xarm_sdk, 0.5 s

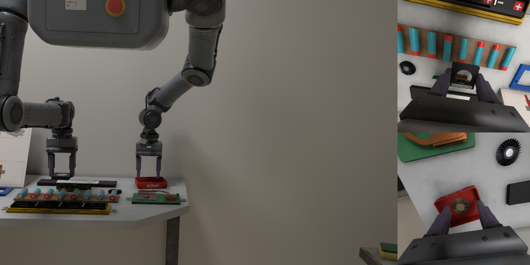R 503 -30 48, 1 0 -100, -17 99 0, 61. L 322 230 76, 0 0 -100, -17 99 0, 57. Base. Camera -1198 -365 460, 99 9 -14, 10 -99 5
right.set_servo_cartesian([502.8, -30.0, 48.3, -180.0, 0.4, -170.1])
right.set_gripper_position(553)
left.set_servo_cartesian([321.9, 230.4, 75.8, -179.9, -0.2, -170.5])
left.set_gripper_position(516)
base.move(0.0, 0.0, 0.0)

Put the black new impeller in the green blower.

right.set_servo_cartesian([425.7, 31.6, 55.4, -180.0, 0.2, -170.1])
left.set_servo_cartesian([321.1, 231.0, 75.7, -180.0, -0.2, -170.5])
left.set_gripper_position(429)
